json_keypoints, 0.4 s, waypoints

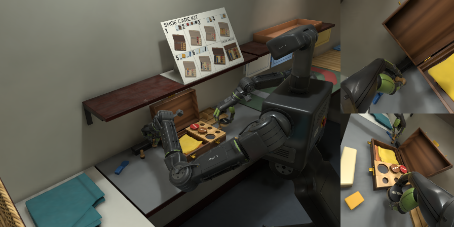R 416 -195 81, 3 3 -100, 76 64 5, 43, tips 15 17 124, 23 75 125, 6 74 125, -10 43 56, -22 42 51. L 599 160 94, 10 -3 -99, -97 23 -10, 5, tips 15 -36 124, 24 -57 125, 6 -54 125, -10 -43 56, -22 -42 51. Base. Camera -245 1056 913, 56 -68 -48, -79 -60 -6
{"right": {"points": [412.1, -198.8, 201.2, 392.2, -214.8, 79.8, 440.0, -174.6, 82.8], "thumb": [15.1, 16.9, 124.4], "index": [23.4, 75.0, 125.1], "middle": [6.3, 73.8, 125.1], "ring": [-10.0, 43.1, 55.6], "little": [-21.7, 41.5, 51.2]}, "left": {"points": [587.7, 164.0, 213.2, 587.2, 162.8, 92.6, 611.3, 157.1, 95.1], "thumb": [15.2, -35.9, 124.2], "index": [24.2, -57.3, 125.2], "middle": [5.7, -54.5, 125.2], "ring": [-10.3, -42.8, 56.1], "little": [-22.1, -41.9, 50.6]}, "base": [0.0, 0.0, 0.000]}

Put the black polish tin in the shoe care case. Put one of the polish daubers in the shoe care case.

{"right": {"points": [415.9, -129.1, 199.2, 402.0, -144.2, 78.6, 433.5, -108.5, 79.9], "thumb": [16.0, 34.3, 121.5], "index": [22.4, 65.9, 123.4], "middle": [6.3, 65.7, 122.6], "ring": [-10.1, 43.4, 55.4], "little": [-21.2, 41.0, 52.0]}, "left": {"points": [576.1, 147.5, 220.9, 581.6, 144.7, 100.6, 600.7, 139.3, 103.3], "thumb": [16.5, -46.8, 121.0], "index": [22.5, -50.1, 122.6], "middle": [5.6, -51.1, 123.7], "ring": [-10.6, -42.2, 56.0], "little": [-21.7, -41.9, 50.5]}}
